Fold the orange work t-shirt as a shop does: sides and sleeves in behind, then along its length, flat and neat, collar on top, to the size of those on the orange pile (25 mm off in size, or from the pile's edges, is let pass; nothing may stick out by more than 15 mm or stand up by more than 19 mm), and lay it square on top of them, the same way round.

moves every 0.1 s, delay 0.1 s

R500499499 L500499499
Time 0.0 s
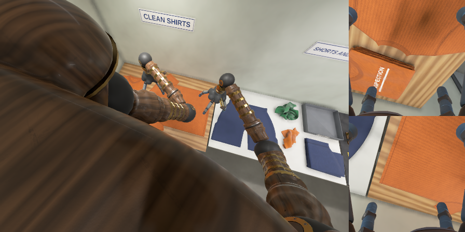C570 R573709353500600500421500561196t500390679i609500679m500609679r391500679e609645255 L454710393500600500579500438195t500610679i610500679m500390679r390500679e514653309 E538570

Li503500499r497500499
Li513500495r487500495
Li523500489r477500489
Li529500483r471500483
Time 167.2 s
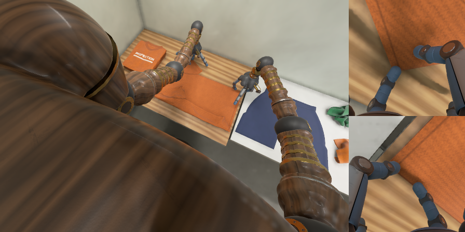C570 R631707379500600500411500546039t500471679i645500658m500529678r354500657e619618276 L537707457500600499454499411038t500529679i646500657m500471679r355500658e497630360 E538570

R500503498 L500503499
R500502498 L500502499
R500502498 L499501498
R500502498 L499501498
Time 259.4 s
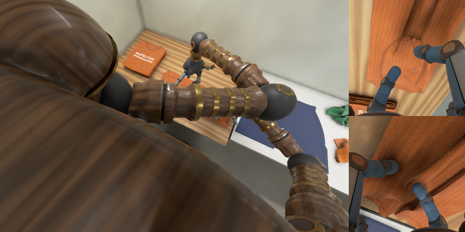C570 R582709330499600500561501579032t500471674i642500660m500522672r358500661e633631240 L528672381500600500553500415039t500530679i646500658m500471679r354500658e567577288 E538570

Rt500499503i492500506m500503504r508500506
R500499501t500494506i492500505m500511509r508500505
R500499501i492500505m500510508r508500505
Rt500500503i492500505m500503505r508500505
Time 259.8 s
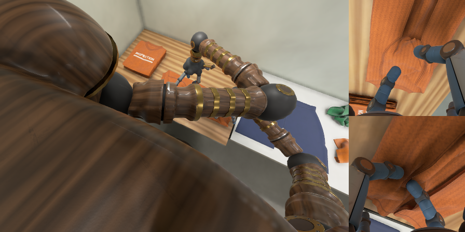C570 R582709331499600500561501579018t500478674i632500668m500515671r368500668e633631240 L528672381500600500553500415039t500530679i646500658m500471679r354500658e567577288 E538570

Rt500503502i492500505r508500505
Rt500502501i496500502m500499502r504500502
Rt500500501i503500498m500501502r497500498
Rt500498501i508500495m500502502r492500495
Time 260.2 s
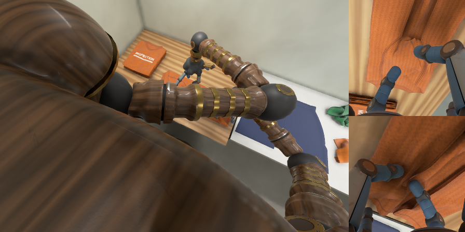C570 R582709331499600500561501579020t500479677i623500674m500519676r377500674e633631240 L528672381500600500553500415039t500530679i646500658m500471679r354500658e567577288 E538570

R499497500t500492502i509500495m500508502r491500494
R499494501t500476503i512500492m500525503r488500492
R499490501500499499500t500468502i514500490m500538502r485500489
R500487501500498499500t500469499i512500490m500534500r487500490
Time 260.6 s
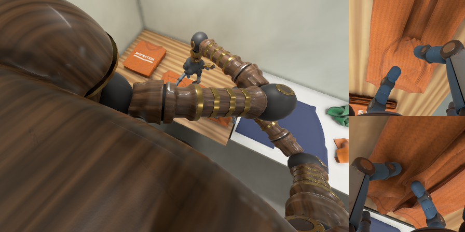C570 R582708331499600500561501579041t500468680i634500667m500528679r367500667e633631241 L528672381500600500553500415039t500530679i646500658m500471679r354500658e567577288 E538570

R500484501t500480499m500524499
R500482502500499500500t500490499
R499481503500498500500i503500497e506490506
R500480503500498500500i503500497
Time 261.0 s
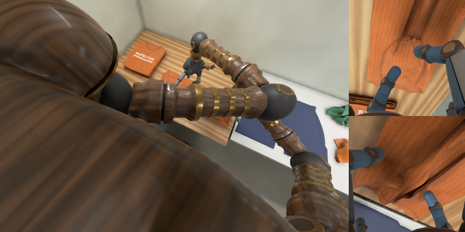C570 R583701332500600500559500581108t500436679i641500662m500563679r354500658e634628242 L528672381500600500553500415039t500530679i646500658m500471679r354500658e567577288 E538570

R499479502500498500500i503500497
R499479502500498500500i503500497
R499480503500498500500i507500494
R498481503
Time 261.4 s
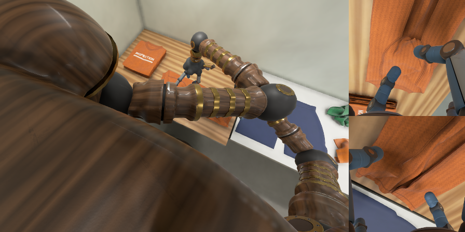C570 R583692333500600500556500583110t500435679i639500664m500565679r354500657e637624244 L528672381500600500553500415039t500530679i646500658m500471679r354500658e567577287 E538570

R498483503500498500500i507500493
R499485503i503500497e504490508
R499487502499499500500i502500498
R499489501i503500498
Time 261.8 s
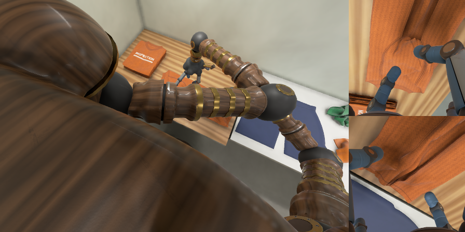C570 R583685335500600500554500584110t500435679i643500660m500565679r354500657e638621246 L528672381500600500553500415039t500530679i646500658m500471679r354500658e567577287 E538570

R498494501i504500496
Ri502500498
hold
hold
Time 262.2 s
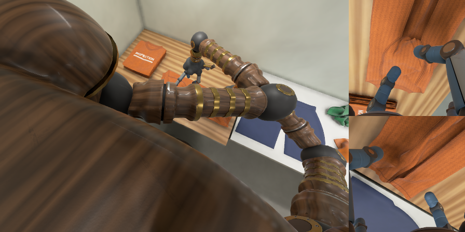C570 R583682335499600500554501584110t500435679i646500657m500565679r354500657e638619248 L528672381500600500553500415039t500530679i646500658m500471679r354500658e567577287 E538570

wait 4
R501501500t500496500m500504500
R503504499500499500500t500490500m500509500
R505506498t500488500m500511500
R506507498501499500500t500492500
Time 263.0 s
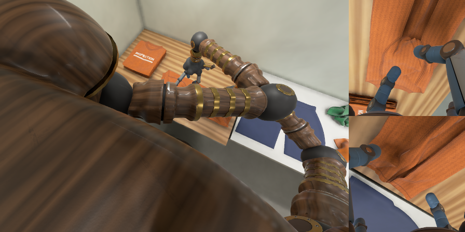C570 R584683335499600499553501585123t500428679i646500657m500571679r354500657e639620247 L528672381500600500553500415039t500530679i646500658m500471679r354500658e567577287 E538570

R507509497
R508510497500499499500
R508511497
R509512497500498500500m500501500
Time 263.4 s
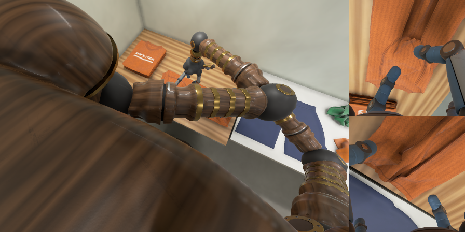C570 R588688334500600500552500586134t500423679i646500657m500576679r354500657e639621244 L528672381500600500553500415039t500530679i646500658m500471679r354500658e567577288 E538570

R509513497
R508514497500499500500
R506515497500498500500e500501496
R506515498e500500497
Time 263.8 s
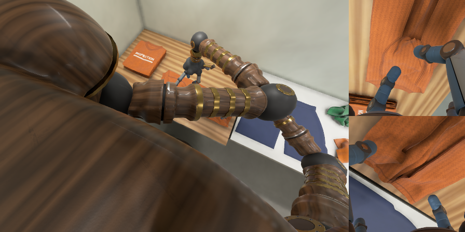C570 R592694333499600500550501587135t500423679i646500657m500577679r354500657e639622240 L528672381500600500553500415039t500530679i646500658m500471679r354500658e567577288 E538570

R505515499500499499500
R502515498500499499500
R501514499500499500500
R500514499500498500500
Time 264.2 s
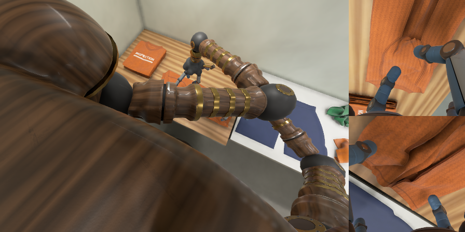C570 R594702332500600499548501588135t500423679i646500657m500577679r354500657e639624239 L528672381500600500553500415039t500530679i646500658m500471679r354500658e567577288 E538570

R498512499
R498510499
R499508500
R499507500501499500500
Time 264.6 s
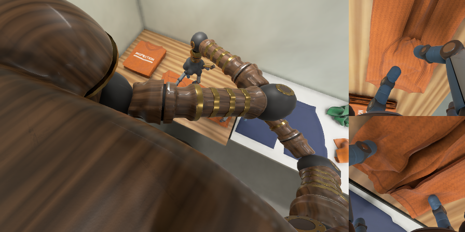C570 R594707332500600499547501588135t500423679i646500657m500577679r354500657e638626238 L528672381500600500553500415039t500530679i646500658m500471679r354500658e567577288 E538570

hold
hold
hold
hold
R499500501t500494500m500506500
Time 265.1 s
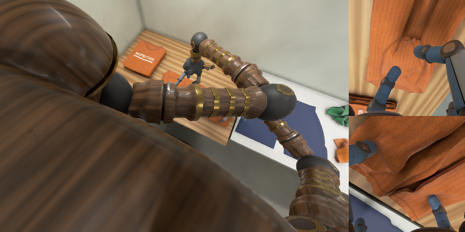C570 R594708332499600500546500589135t500423679i646500657m500577679r354500657e637627238 L528672381500600500553500415039t500530679i646500658m500471679r354500658e567577288 E538570

R500500502t500487499m500513499
R500500503t500480499m500521499
R501499503t500476498m500525498
R501499503t500477497m500526497
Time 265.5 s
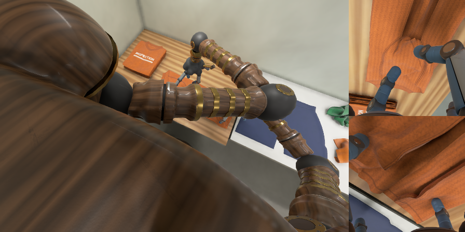C570 R595709333499600500546500589168t500406678i646500657m500593679r354500657e637627238 L528672381500600500553500415039t500530679i646500658m500471679r354500658e567577288 E538570

Rt500485497m500514498
R500499502t500498501m500499501
R500499503t500507502m500492502
R500499503t500508503e501496506
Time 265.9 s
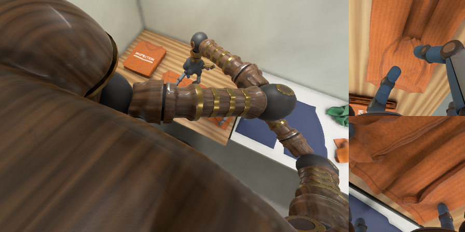C570 R596709334499600500546500589196t500390677i646500657m500609678r354500657e637626239 L528672381500600500553500415039t500530679i646500658m500471679r354500658e567577288 E538570

R500500502t500506502m500496502
R501499502t500508502i497500503m500491503r503500503
R500499503t500512502i493500506m500484504r507500506
R500499503t500516503i493500506m500476504
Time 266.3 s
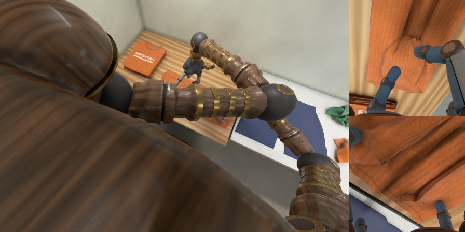C570 R596708335500600500546500589181t500400680i645500659m500600680r355500659e637625240 L528672381500600500553500415039t500530679i646500658m500471679r354500658e567577288 E538570

R500500502t500511502i492500506m500482503r508500506
R500500502t500504500i492500506m500494500r508500506
R500501502t500498499i492500506m500502499r508500506
R500501502t500498498i492500505m500504498r508500505
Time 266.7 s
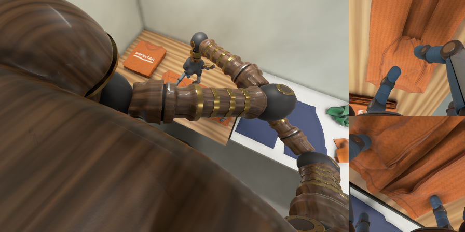C570 R597708337500600500546500589154t500411681i635500667m500584683r365500667e637625241 L528672381500600500553500415039t500530679i646500658m500471679r354500658e567577288 E538570

R500500503t500500498i493500505m500504497r508500505
Ri497500502r504500502
R499500501t500502499i500500499m500501498r500500499
Rt500503500i505500496m500500499r495500497
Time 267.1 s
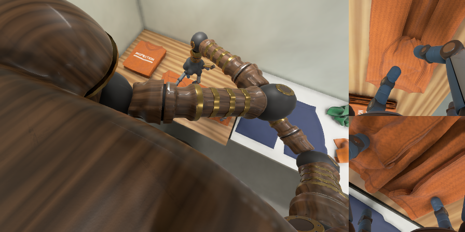C570 R597709338500600500546500589158t500410679i628500671m500587680r373500671e637625242 L528672381500600500553500415039t500530679i646500658m500471679r354500658e567577288 E538570

Ri507500495r492500495
Rt500502500i508500495r492500495
Ri507500495r493500495
Ri506500496r494500496
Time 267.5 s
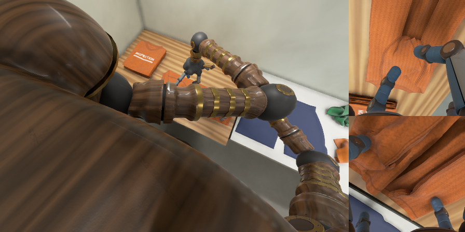C570 R597709338499600500546500589155t500413679i636500666m500587679r365500666e637625242 L528672381500600500553500415039t500530679i646500658m500471679r354500658e567577288 E538570

Ri505500496r495500496
Rr497500497
Rt500499500i502500498m500501500r498500498
Rt500491501i503500498m500508501r497500497
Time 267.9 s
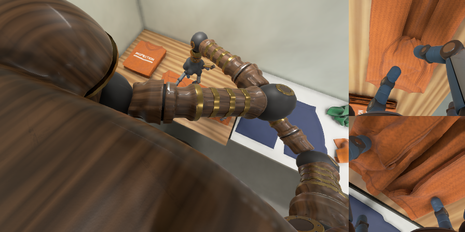C570 R597709338499600500546500589154t500413679i641500662m500587679r359500662e637625242 L528672381500600500553500415039t500530679i646500658m500471679r354500658e567577288 E538570

Rt500486501i504500497m500517500r496500497
Rt500485500i503500497m500518499r496500497
Rt500489499i502500498m500514498r497500498
Rt500488498m500510499
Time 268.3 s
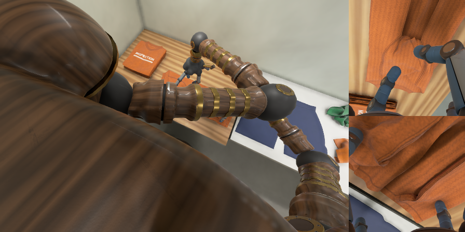C570 R597709338499600500546500589188t500397680i644500659m500604679r354500658e637625242 L528672381500600500553500415039t500530679i646500658m500471679r354500658e567577288 E538570

Rt500490498i504500496m500503500
Rt500498499m500499500
Rt500504500m500497500
Rt500505501i503500497m500498500
Rt500507502i502500498m500493502r502500501
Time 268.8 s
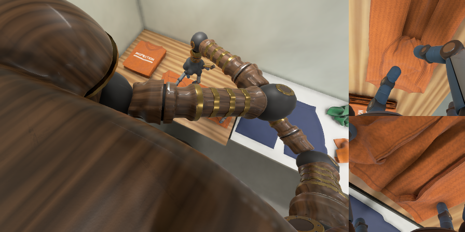C570 R597709338499600500546500589196t500391678i643500660m500608679r354500657e637625242 L528672381500600500553500415039t500530679i646500658m500471679r354500658e567577288 E538570

Rt500509503i498500502m500489504r506500505
Rt500505501i495500504m500493502r508500506
Rt500501500m500498500r508500506
Rm500502499r508500506
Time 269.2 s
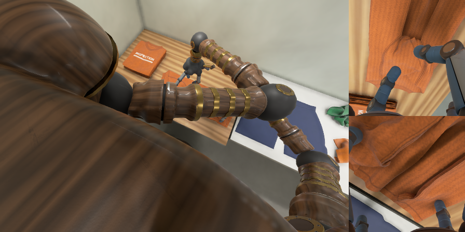C570 R597709338500600500546500589183t500398680i638500664m500601681r361500663e637625242 L528672381500600500553500415039t500530679i646500658m500471679r354500658e567577288 E538570

hold
Rt500500499r501500501
Ri501500499r497500498
Ri502500498r495500496
Ri503500498r495500496
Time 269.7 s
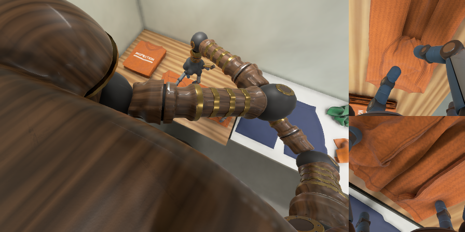C570 R597709338499600500546500589186t500398679i637500665m500603680r365500666e637625242 L528672381500600500553500415039t500530679i646500658m500471679r354500658e567577288 E538570

Ri503500497m500501499r496500497
Ri502500498r496500497
Ri503500497
hold
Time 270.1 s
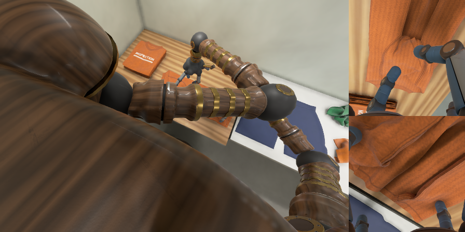C570 R597709338500600500546500589186t500398679i638500664m500603680r359500662e637625242 L528672381500600500553500415039t500530679i646500658m500471679r354500658e567577288 E538570

Rr498500499
hold
Rr499500499
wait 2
R499494500
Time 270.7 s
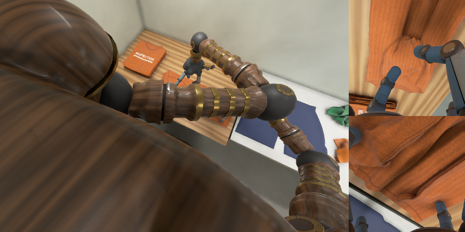C570 R597709338499600500546500589186t500398679i640500663m500603679r357500660e637625242 L528672381500600500553500415039t500530679i646500658m500471679r354500658e567577288 E538570

R499488500
R499485500
R499486500t500495500i505500496m500504500r497500498
R499486500
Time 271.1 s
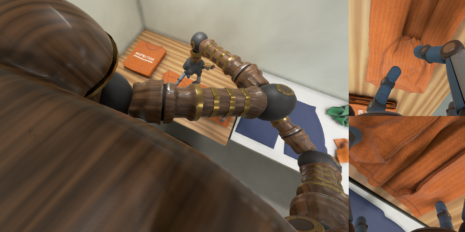C570 R597705338499600500546500589186t500398679i640500663m500603679r357500660e638624242 L528672381500600500553500415039t500530679i646500658m500471679r354500658e567577288 E538570

R499487500t500496500i505500496
R499492500i504500496
hold
hold
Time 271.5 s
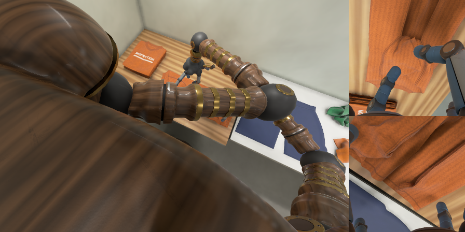C570 R598700338499600500546500589196t500392679i644500659m500608679r354500657e639622242 L528672381500600500553500415039t500530679i646500658m500471679r354500658e567577288 E538570

hold
R498496499500498500500t500506500m500495500
R499494498500496500500t500512500m500489500e504493503
R499493497500494500500t500511500m500489500
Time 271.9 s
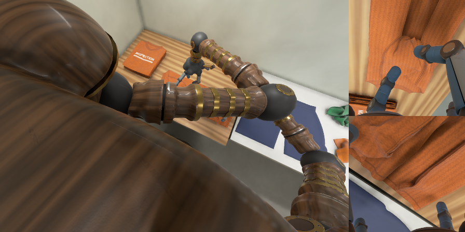C570 R597699338499600500545500589193t500394679i646500657m500606679r354500657e639622242 L528672381500600500553500415039t500530679i646500658m500471679r354500658e567577287 E538570

R499492497500493500500t500508500m500490500
R499491496500492500500t500505500m500490500
R499490496499491500500t500505500m500490500
R499489496499490500500t500506500m500490500
